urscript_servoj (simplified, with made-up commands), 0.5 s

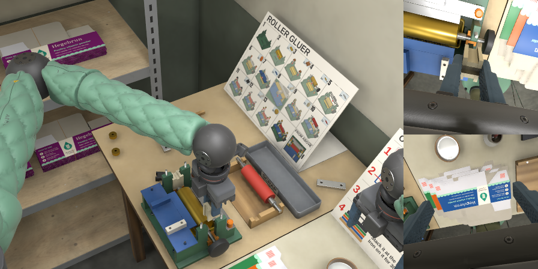R joints 98 28 -85 100 -82 97 -107, 752 1 304, 0 0 -100, 0 -100 0, 110. L joints 83 67 -80 131 89 -94 64, 576 300 180, 1 0 -100, 0 -100 0, 24. Torso joints 629. Base. Camera 226 -247 1103, 35 59 -73, 87 -49 1
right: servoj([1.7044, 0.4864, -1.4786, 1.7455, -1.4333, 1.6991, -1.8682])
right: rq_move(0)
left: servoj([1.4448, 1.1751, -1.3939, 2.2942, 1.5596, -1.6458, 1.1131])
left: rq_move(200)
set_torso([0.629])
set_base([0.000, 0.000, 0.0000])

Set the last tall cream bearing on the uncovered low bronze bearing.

right: servoj([1.7045, 0.4867, -1.4785, 1.7466, -1.4332, 1.6991, -1.8675])
left: servoj([1.4151, 1.1736, -1.4058, 2.2987, 1.5287, -1.6217, 1.1183])
left: rq_move(255)
set_base([0.000, 0.000, -0.0004])
